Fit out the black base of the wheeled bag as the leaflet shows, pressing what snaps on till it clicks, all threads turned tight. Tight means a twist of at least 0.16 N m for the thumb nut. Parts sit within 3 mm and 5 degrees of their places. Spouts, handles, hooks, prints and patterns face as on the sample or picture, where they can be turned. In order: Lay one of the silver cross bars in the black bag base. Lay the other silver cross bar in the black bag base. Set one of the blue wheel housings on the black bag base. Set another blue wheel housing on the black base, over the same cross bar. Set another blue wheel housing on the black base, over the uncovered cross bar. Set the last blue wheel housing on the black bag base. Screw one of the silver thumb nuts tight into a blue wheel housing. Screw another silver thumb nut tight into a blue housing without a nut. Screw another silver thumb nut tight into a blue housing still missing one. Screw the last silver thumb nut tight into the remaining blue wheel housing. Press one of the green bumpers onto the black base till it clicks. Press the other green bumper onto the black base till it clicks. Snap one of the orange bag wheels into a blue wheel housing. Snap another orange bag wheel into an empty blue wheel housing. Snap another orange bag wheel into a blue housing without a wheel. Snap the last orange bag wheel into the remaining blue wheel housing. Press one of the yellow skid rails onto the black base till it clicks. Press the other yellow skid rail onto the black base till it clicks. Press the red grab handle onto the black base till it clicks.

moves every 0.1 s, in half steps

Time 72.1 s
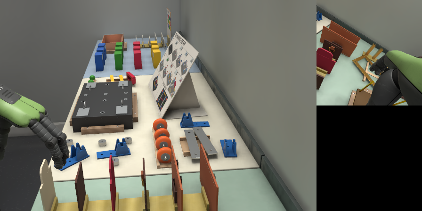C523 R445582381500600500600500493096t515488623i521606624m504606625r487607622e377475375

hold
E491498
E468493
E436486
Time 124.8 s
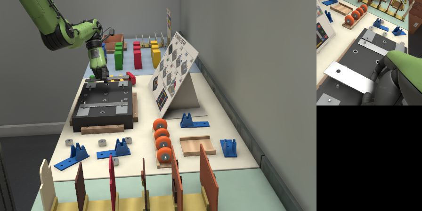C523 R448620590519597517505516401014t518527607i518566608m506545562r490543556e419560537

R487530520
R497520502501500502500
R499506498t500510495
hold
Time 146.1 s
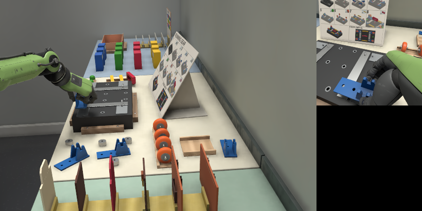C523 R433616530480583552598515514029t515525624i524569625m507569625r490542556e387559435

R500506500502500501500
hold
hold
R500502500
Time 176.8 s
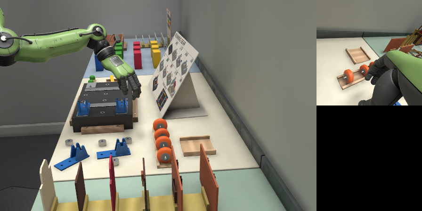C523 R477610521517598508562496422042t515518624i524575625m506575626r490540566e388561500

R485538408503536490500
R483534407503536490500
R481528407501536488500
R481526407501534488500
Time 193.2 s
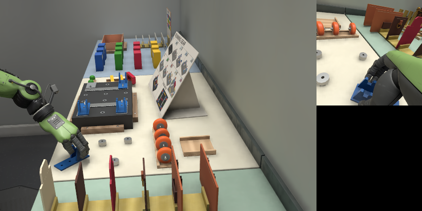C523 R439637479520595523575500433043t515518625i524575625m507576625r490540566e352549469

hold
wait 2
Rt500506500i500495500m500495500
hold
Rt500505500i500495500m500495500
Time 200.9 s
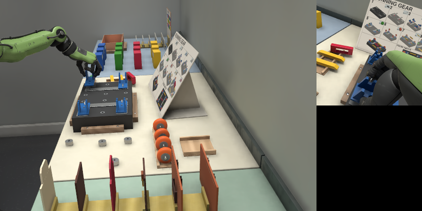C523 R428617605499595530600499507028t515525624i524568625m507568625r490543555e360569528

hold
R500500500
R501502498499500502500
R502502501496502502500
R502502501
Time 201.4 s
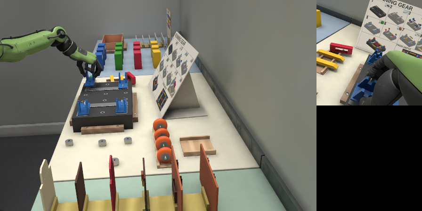C523 R428617605498596529600500507028t515525624i524568625m507568625r490543555e361569529

R502502501498502503500t502510498i499495499
R501504498
R500504500
R500508500
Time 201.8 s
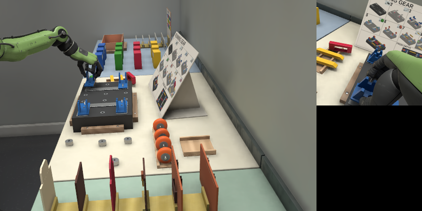C523 R428618605497596528600501505028t516525624i524568625m507568625r490543555e361569530

R500512500499500502500
R500516500
R500516500
R500514500502500501500
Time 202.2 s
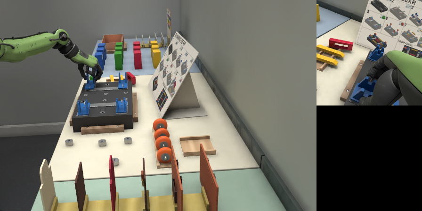C523 R428621605496596527600502506028t516525624i524568625m507568625r490543555e361569531

R500508500
hold
hold
Rt500505499i500497499m500498499
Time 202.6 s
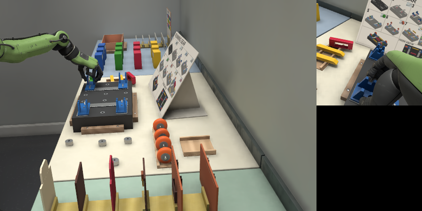C523 R428622605496596528600502506028t516525624i524568625m507568625r490543555e360569531

Rt500499500i500499500m500499500
Rt500499500i500502500m500502500
Rt500498500i500503500m500503500
Rt500497500i500504500m500504500
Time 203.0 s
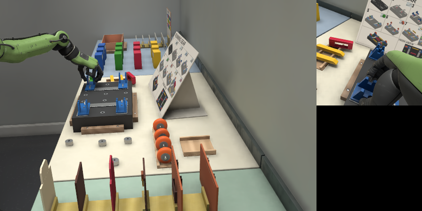C523 R428622605496596528600502506033t515522624i524570625m507571625r490543555e360569531

Rt500496500i500505500m500505500r500499503
Rr500499505
Rt500498500r500499505
Rr500499506
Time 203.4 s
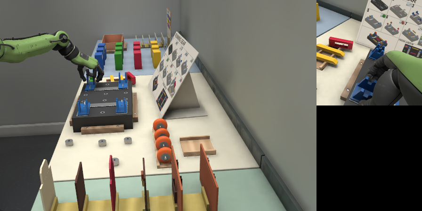C523 R429622605496596528600502505041t515519624i524575625m507575625r490542560e360569531

Rr500499505
Ri500501500r500499504
hold
hold
R500484500498500499500t500501500
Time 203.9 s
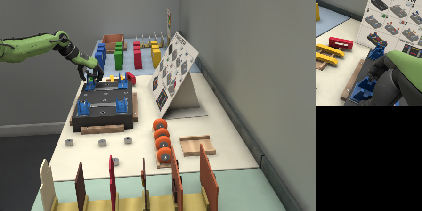C523 R429622605496596528600502505042t515518624i524576625m507575625r490540566e360569531

R502470494498502499500t500506499i499498500m499498499r500500499
R500472464497506498500t500503500m499497500r500500501
R497486428493508496500t500502500i500499500m500499500r500500501
R493504402493510496500t500505499i500498500m500498500r500500499
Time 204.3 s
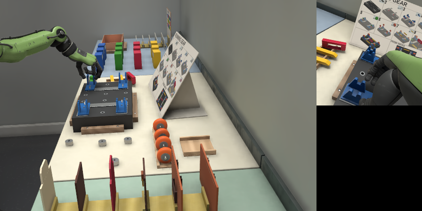C523 R429617598499597525600500502036t515522624i523574625m506573625r490540566e361569523

R490516395492510497500t500499500i500501500m500501500r499500500
R487520393491508496500t500503500i500499500m500498500r500500499
R483518395491508496500t500498501i500498501m500499501r500500501
R477514396491506496500t500502500i500499500m500499500
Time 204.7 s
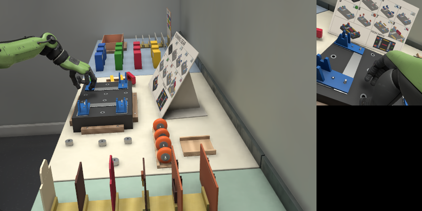C523 R426621574504598519600497495033t515524624i523573625m506572625r490540565e360566503

R471510395489504498500t500498500i500498500
R466506396489502498500
R459502399491502499500
R455500401490498501500
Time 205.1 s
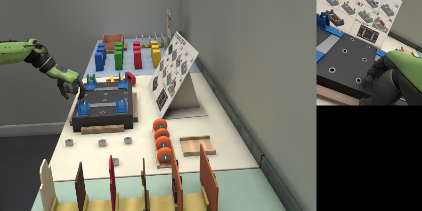C523 R419622552506599512600495493034t515522624i523571625m506572625r490540566e361556482

R455500401489496502500
R459504399488492504500
R469508398488488507500
R492514399488484507500
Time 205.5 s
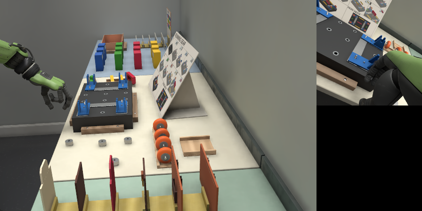C523 R411622530503600504600497499034t515522624i523571625m506572625r490540566e366536467

R517516398487482508500
R543514406488482507500
R561512415491482506500
R566512426494480506500
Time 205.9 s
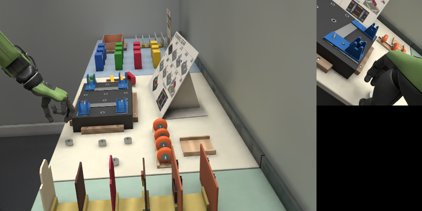C523 R419626510498600497599503513034t515522624i523571625m506572625r490540566e377518467

R559510436497480505500
R534514463501486503500
R510518488506494499500
R499514502504498498500
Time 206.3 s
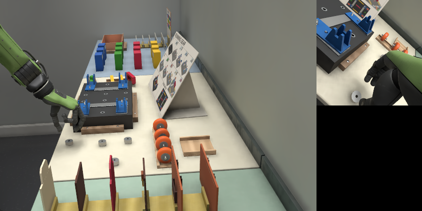C523 R427629501496600497597505523034t515522624i523571625m506572625r490540566e377519467

hold
hold
hold
R498506499501506498500
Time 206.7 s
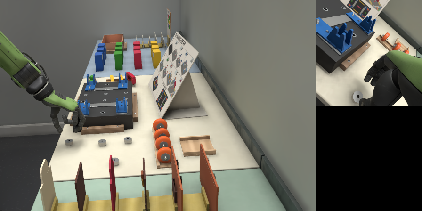C523 R427629501496600497597504524034t515522624i523571625m506572625r490540566e376520466

R497514498502512497500
R496526499503508495500
R497536501502500497500
R497536501502494497500
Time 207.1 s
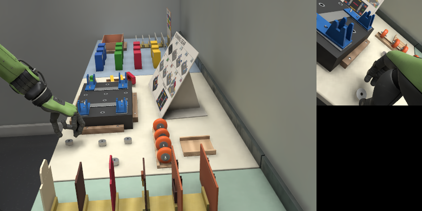C523 R427635501499600499598501519034t515522624i523571625m506572625r490540566e369529465

R499532502501490498500
R499524502501492498500
R499518502
hold
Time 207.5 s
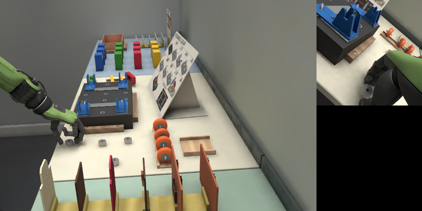C523 R426640501500600500597500524034t515522624i523571625m506572625r490540566e365536466

hold
hold
hold
Rt500503500i500496500m500497500
R499500502t500504500m500496500
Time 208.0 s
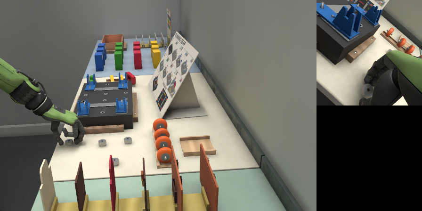C523 R426640501500600500597500524031t515524624i523569625m506570625r490540566e365536466

Ri500495500
Rt500503500i500496500m500496500
Rt500503500i500496500m500496500
Rt500503500i500495500m500496500
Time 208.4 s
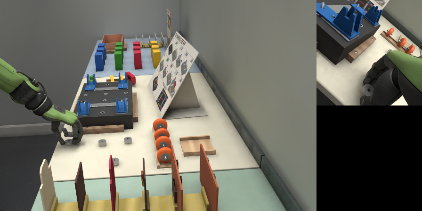C523 R426641501500600500597500524023t515527624i523564625m506565625r490540566e365536466

R500500500t500503500i500495500m500496500
Rt500499500i501500500m500496500
Rt500503499i500499499m500500499
Rt500508498i499497499m500499499r500500498
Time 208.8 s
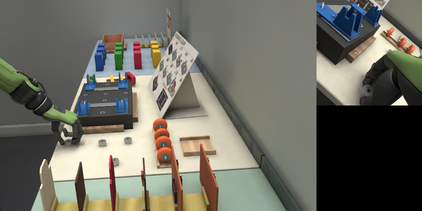C523 R426641501500600500597500524021t515527624i524562625m506563625r490540566e365536466

Rr500500497
Rr500500497
Ri500496499m500497499r500500497
Rr500500497
